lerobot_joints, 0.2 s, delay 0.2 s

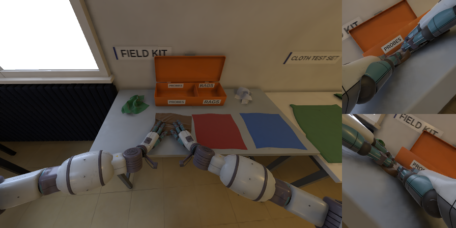R joints 46 44 -61 118 -12 -50 65, 627 -65 766, 39 13 -91, 87 28 41, 34, tips 71 129 91, 37 177 119, 6 189 126. L joints 59 51 -79 118 -17 -51 82, 621 91 763, 40 -13 -91, -87 27 -42, 35, tips 72 -128 92, 38 -178 119, 6 -190 126. Torso joints 483. Base. Head 0 45. Camera 194 0 1449, 71 0 -71, 0 -100 0
{"right_j1.pos": 45.5, "right_j2.pos": 44.2, "right_j3.pos": -61.1, "right_j4.pos": 117.5, "right_j5.pos": -11.6, "right_j6.pos": -49.7, "right_j7.pos": 64.9, "right_grip.pos": 29, "right_thumb_x.pos": 70.8, "right_thumb_y.pos": 128.6, "right_thumb_z.pos": 91.4, "right_index_x.pos": 37.4, "right_index_y.pos": 177.1, "right_index_z.pos": 119.1, "right_middle_x.pos": 6.3, "right_middle_y.pos": 189.5, "right_middle_z.pos": 125.5, "left_j1.pos": 58.9, "left_j2.pos": 50.7, "left_j3.pos": -78.9, "left_j4.pos": 118.3, "left_j5.pos": -16.9, "left_j6.pos": -50.9, "left_j7.pos": 81.6, "left_grip.pos": 30, "left_thumb_x.pos": 72.1, "left_thumb_y.pos": -128.1, "left_thumb_z.pos": 91.9, "left_index_x.pos": 37.7, "left_index_y.pos": -178.1, "left_index_z.pos": 118.7, "left_middle_x.pos": 6.4, "left_middle_y.pos": -189.6, "left_middle_z.pos": 125.7, "t1.pos": 483.1, "forward.pos": 0.0, "left.pos": 0.0, "turn_left.pos": 0.0, "pan.pos": 0.1, "tilt.pos": 45.1}

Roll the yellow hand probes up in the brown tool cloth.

{"right_j1.pos": 46.0, "right_j2.pos": 44.0, "right_j3.pos": -61.1, "right_j4.pos": 116.9, "right_j5.pos": -11.1, "right_j6.pos": -49.6, "right_j7.pos": 64.4, "right_grip.pos": 29, "right_thumb_x.pos": 71.5, "right_thumb_y.pos": 128.4, "right_thumb_z.pos": 92.4, "right_index_x.pos": 37.5, "right_index_y.pos": 176.8, "right_index_z.pos": 119.5, "right_middle_x.pos": 6.4, "right_middle_y.pos": 189.1, "right_middle_z.pos": 126.0, "left_j1.pos": 59.6, "left_j2.pos": 50.4, "left_j3.pos": -79.0, "left_j4.pos": 117.6, "left_j5.pos": -15.3, "left_j6.pos": -51.0, "left_j7.pos": 80.8, "left_grip.pos": 29, "left_thumb_x.pos": 70.6, "left_thumb_y.pos": -128.9, "left_thumb_z.pos": 92.6, "left_index_x.pos": 36.7, "left_index_y.pos": -176.1, "left_index_z.pos": 120.7, "left_middle_x.pos": 6.9, "left_middle_y.pos": -189.4, "left_middle_z.pos": 125.7, "t1.pos": 482.9, "forward.pos": 0.0, "left.pos": 0.0, "turn_left.pos": 0.0, "pan.pos": 0.1, "tilt.pos": 45.0}
